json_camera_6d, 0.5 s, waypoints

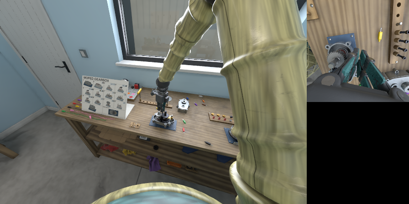R 59 53 784, -1 78 63, 64 -48 60, 6. Base. Camera 618, 0 -79 -62
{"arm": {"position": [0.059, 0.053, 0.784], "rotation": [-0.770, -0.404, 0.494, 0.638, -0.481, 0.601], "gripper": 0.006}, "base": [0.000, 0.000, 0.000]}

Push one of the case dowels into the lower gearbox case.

{"arm": {"position": [0.059, 0.063, 0.793], "rotation": [-0.770, -0.405, 0.494, 0.638, -0.482, 0.601], "gripper": 0.000}, "base": [0.000, 0.000, 0.000]}
